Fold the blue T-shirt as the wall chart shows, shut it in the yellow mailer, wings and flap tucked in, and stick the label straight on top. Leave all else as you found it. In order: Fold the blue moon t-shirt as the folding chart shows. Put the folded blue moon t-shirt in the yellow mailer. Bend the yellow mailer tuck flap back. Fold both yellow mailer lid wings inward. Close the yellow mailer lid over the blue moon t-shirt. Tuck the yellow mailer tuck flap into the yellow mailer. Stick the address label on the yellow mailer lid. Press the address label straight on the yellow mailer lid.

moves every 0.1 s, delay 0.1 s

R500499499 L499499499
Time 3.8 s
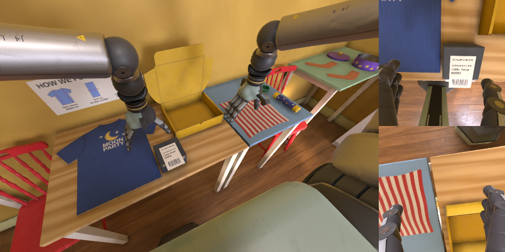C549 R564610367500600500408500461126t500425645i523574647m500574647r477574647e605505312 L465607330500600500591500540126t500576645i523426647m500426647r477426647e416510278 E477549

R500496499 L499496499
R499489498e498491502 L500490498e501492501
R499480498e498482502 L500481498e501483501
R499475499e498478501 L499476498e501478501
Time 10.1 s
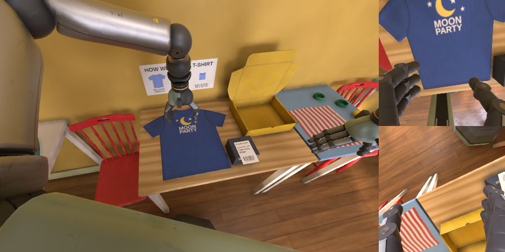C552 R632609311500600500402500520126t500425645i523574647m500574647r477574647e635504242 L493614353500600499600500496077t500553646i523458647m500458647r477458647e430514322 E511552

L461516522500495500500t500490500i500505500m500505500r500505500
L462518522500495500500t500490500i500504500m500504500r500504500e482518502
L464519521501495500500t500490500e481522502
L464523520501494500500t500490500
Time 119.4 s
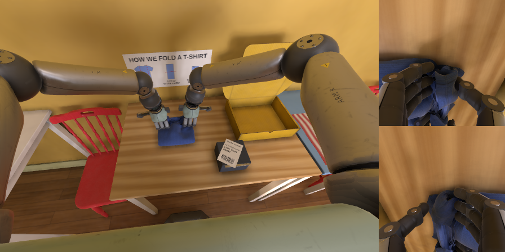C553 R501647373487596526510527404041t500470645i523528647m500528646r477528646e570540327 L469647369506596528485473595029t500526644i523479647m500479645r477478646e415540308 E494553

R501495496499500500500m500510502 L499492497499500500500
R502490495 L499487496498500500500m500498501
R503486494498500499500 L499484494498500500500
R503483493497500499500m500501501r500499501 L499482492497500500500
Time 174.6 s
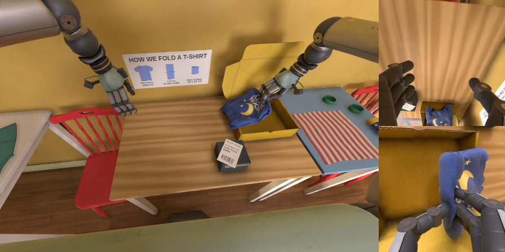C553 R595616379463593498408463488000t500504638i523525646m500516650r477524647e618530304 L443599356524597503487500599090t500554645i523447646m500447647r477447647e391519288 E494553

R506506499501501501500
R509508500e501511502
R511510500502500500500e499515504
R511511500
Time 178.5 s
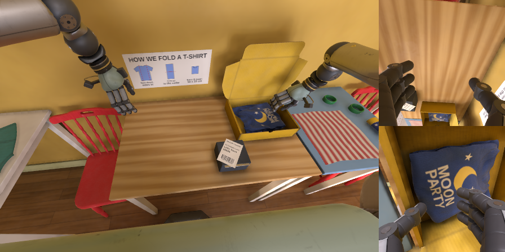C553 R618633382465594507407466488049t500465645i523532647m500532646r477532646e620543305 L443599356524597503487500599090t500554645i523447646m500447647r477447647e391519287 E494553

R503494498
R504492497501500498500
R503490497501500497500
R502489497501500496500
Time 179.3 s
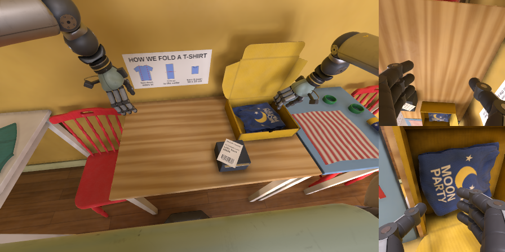C553 R620626381473596508404475487049t500465645i523532647m500532646r477532646e623539302 L443599356524597503487500599090t500554645i523447646m500447647r477447647e391519287 E494553

R493484494501500495500
R491482494501500495500
R489480494502501495500
R487480493502501494500
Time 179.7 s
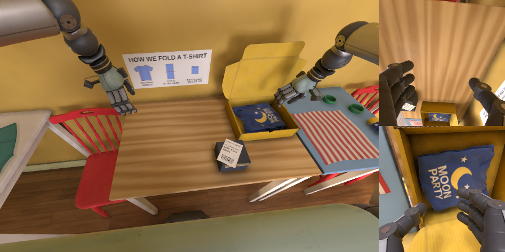C553 R618619379480598510403482487049t500465645i523532647m500532646r477532646e626535298 L443599356524597503487500599090t500554645i523447646m500447647r477447647e391519288 E494553

R486479492501500494500
R485477492501500494500
R486480493501500494500e499487496
R489484495501500496500
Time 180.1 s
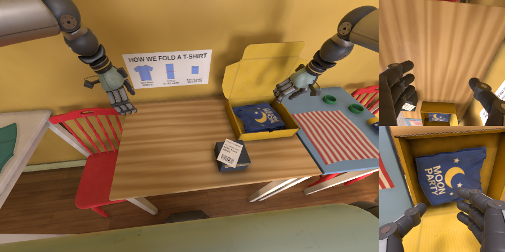C553 R612609376491599513401493487049t500465645i523532647m500532646r477532646e629529293 L443599356524597503487500599090t500554645i523447646m500447647r477447647e391519288 E494553

R493490497501500498500
R497495498
R499499498
hold
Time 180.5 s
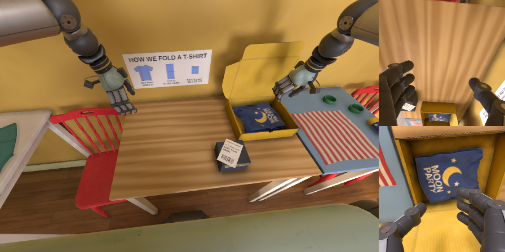C553 R610606375493599514401495487049t500465645i523532647m500532646r477532646e629528292 L443599356524597503487500599090t500554645i523447646m500447647r477447647e391519288 E494553

hold
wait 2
B500495500
B499488500
B499478501
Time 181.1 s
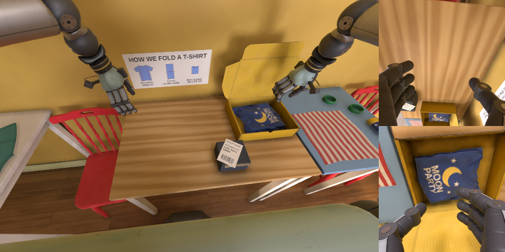C553 R610606375493599514401495487049t500465645i523532647m500532646r477532646e630528292 L444599356524597503487500599090t500554645i523447646m500447647r477447647e391519288 E494553

R503500499500500500500 B499470501
B499461502
B498454502
B497448502
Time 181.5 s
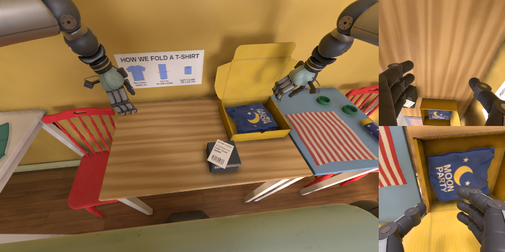C553 R610606375493599514401495487049t500465645i523532647m500532646r477532646e633528293 L444599356524597503487500599090t500554645i523447646m500447647r477447647e394519288 E494553

B497444502
B498439502
B498437502
B497435502
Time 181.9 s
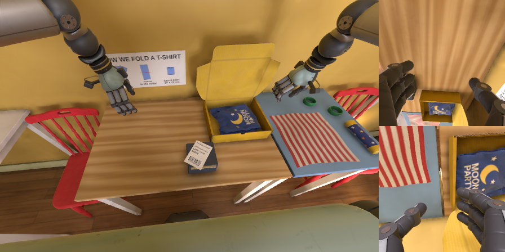C553 R610606375493599514401495487049t500465645i523532647m500532646r477532646e629528293 L443599356524597503487500599090t500554645i523447646m500447647r477447647e391519288 E494553

B497433502
B497434503
R500499498 B497436502
B497439502
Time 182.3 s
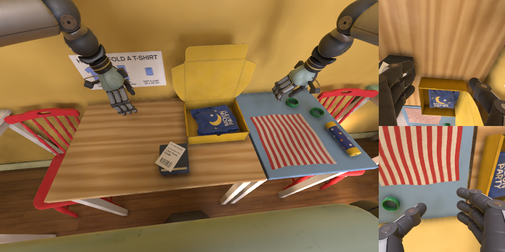C553 R610607375493599514401495487049t500465645i523532647m500532646r477532646e632528293 L443599356524597503487500599090t500554645i523447646m500447647r477447647e394519288 E494553

B498442502
B498448502
B498453502
B498460502
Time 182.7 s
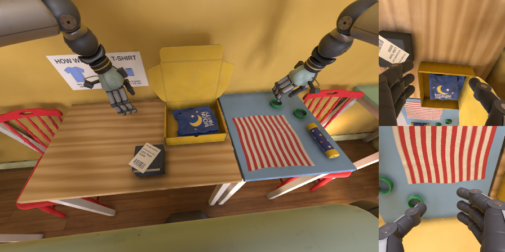C553 R610607375493599514401495487049t500465645i523532647m500532646r477532646e628528292 L443599356524597503487500599090t500554645i523447646m500447647r477447647e390519288 E494553

B499469501
B499476500
B499485500
hold
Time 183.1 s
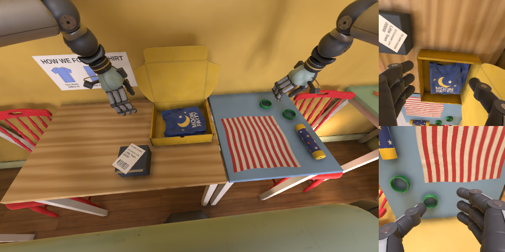C553 R609607375493599514401495487049t500465645i523532647m500532646r477532646e628528292 L443599356524597503487500599090t500554645i523447646m500447647r477447647e390519287 E494553

hold
hold
hold
hold
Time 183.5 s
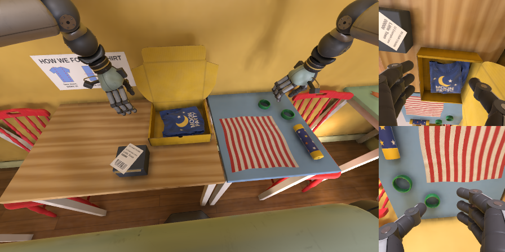C553 R610606375493599514401495487049t500465645i523532647m500532646r477532646e629528292 L443599356524597503487500599090t500554645i523447646m500447647r477447647e391519288 E494553

hold
hold
hold
hold
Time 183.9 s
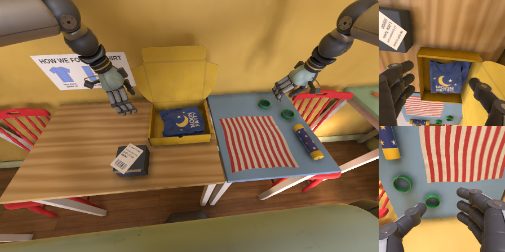C553 R610607375493599514401495487049t500465645i523532647m500532646r477532646e629528292 L443599356524597503487500599090t500554645i523447646m500447647r477447647e391519288 E494553

E505496
E518484
E531472
E531472
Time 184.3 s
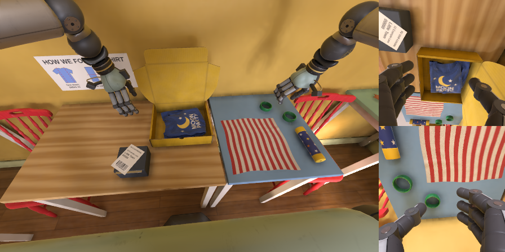C552 R613607372493599514401495489049t500465645i523532647m500532646r477532646e630528289 L446599357524597503489500599090t500554645i523447646m500447647r477447647e392519290 E496551

hold
hold
hold
hold
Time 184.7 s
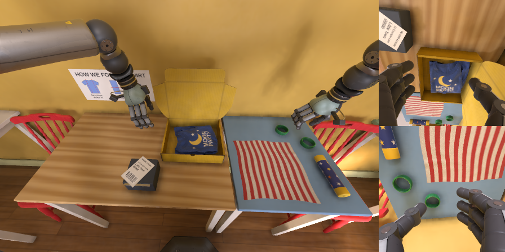C546 R628609359495599515400495500049t500465645i523532647m500532646r477532646e636530274 L460601361524597500500500600090t500554645i523447646m500447647r477447647e399521300 E502546

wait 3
R497496499500499499500 L499499499500500499500t500496500i500504500m500503500r500503500
R493492499501497499500 L498499500501499498500t500493500i500508500m500506500r500507500
R489487500501495498500 L497499501501498496500t500490500i500511500m500510500r500510500
R487484500501494498500 L496499502501498495500t500490500i500511500m500511500r500511500
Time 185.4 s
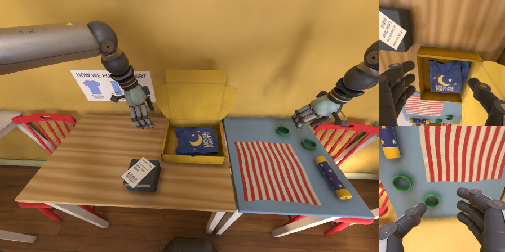C546 R627608359495599515400496498049t500465645i523532647m500532646r477532646e636530274 L460601361526597501499500600085t500552645i523450646m500449647r477449647e398522300 E502546

R482480501502493497500 L496499503502498494500i500512500m500512500r500512500
R479477501502491496500 L496500504503498493500t500494500i500510500m500511500r500511500
R475473502503489496500e490480504 L495500504503497491500t500495500i500505500m500505500r500505500
R472471503503487495500e488477504 L493499505503496489500i500504500m500505500r500505500
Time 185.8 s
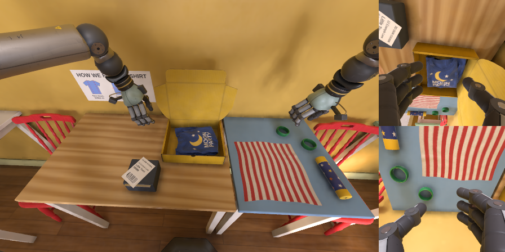C546 R620600359498598517401500487049t500465645i523532647m500532646r477532646e635526274 L459601363534594504496497600063t500543645i523463646m500462647r477462647e393525297 E502546

R468468503503486494500e486478507 L493498507503495488500t500495500
R464467504503485494500e483474506 L493499507503495488500t500495500
R463468505503484494500e479471507 L493500507504495487500t500495500
R462468505503483494500e478474508 L493500507504495486500t500498500i500502500m500502500r500502500
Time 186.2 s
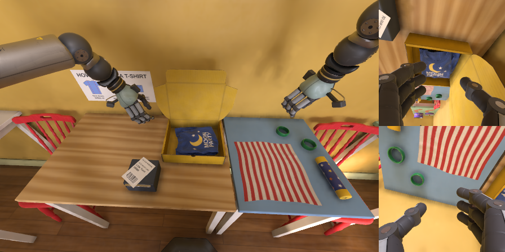C546 R607587361502597522406510466049t500465645i523532647m500532646r477532646e629515275 L457601366548587511488494599054t500538645i523466646m500466647r477467647e385532292 E502546

R461470505504484494500e479479509 L493499508504495486500t500493499i500505499m500504499r500504499
R461473507504484494500e478482510 L494498508504495487500t500499500i500500501m500500499r500501500
R461476507504484494500e474478509 L494499508504495487500t500499500i500499500m500499500r500499500
R460478507504484494500e472476506 L494499508504495486500
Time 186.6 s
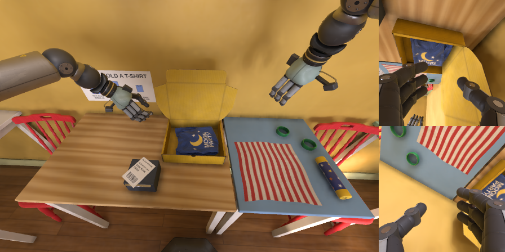C546 R590574364505596528419521445049t500465645i523532647m500532646r477532646e621505278 L454601371564574521479491597047t500534644i523469646m500469646r477469646e377539285 E502546

R460480507504484494500e472480508 L493500507504495486500
R459482508503484494500e472485511 L494500507504495486500
R457483512504483494500e470487513 L495499508504495487500
R456484515504483494500 L495499508505495487500
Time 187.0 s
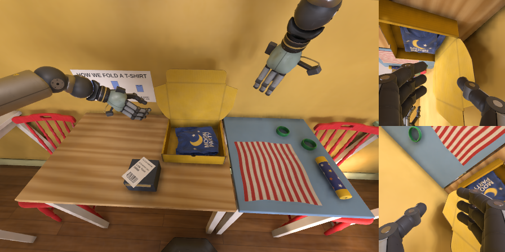C546 R572565368506594535437531428049t500465645i523532647m500532646r477532646e609496281 L452601375575558530470491595049t500534645i523467646m500467647r477468646e373547280 E502546

R455485517504483494500 L495500508504495486500
R454487519504484494500 L494500507504495486500
R454488520504484494500 L495499507504495486500
R457489521504484494500 L495499508504495487500
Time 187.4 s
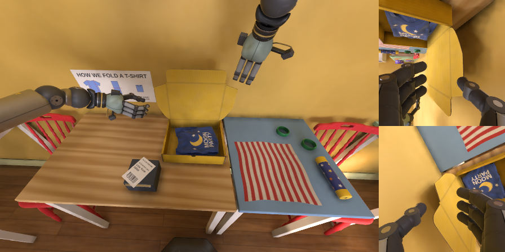C546 R549558377505591542464541416049t500465645i523532647m500532646r477532646e589491288 L449601379583538540460492591049t500534645i523467646m500467647r477467646e370556274 E502546

R462491520504486495500 L495500508504494487500
R468495518503488496500 L496499507504495487500
R475498517503490496500 L497500506504495488500
R482500514503492497500 L497499506503496489500
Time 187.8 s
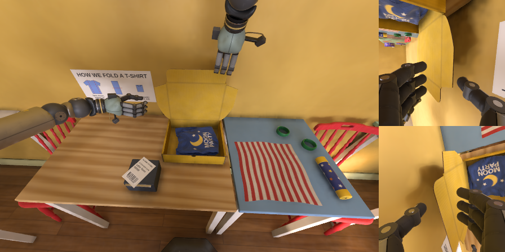C546 R532555386503588547485547413049t500465645i523532647m500532646r477532646e575492293 L446600383585519549451495587049t500534645i523467646m500467647r477467646e370563273 E502546

R486502512502493498500 L498499505503497491500
R490502510501495498500 L498499504503497492500
R492503508501496499500 L499499503502497493500
R494503506501497500500 L499500502501497495500
